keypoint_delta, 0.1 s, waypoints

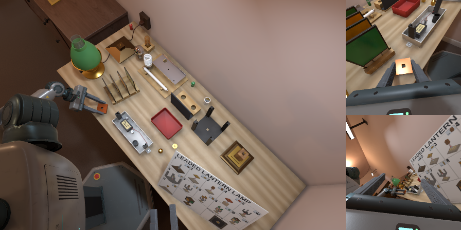R -6 894 -54, -8 -4 100, 51 86 8, 128. L -360 1129 455, 64 77 -5, -8 0 -100, 53. Base. Camera 1927, 3 94 35, 100 -3 0

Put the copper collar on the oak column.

R500500501501500500501501500 L500500498502500513499499493 B500500500
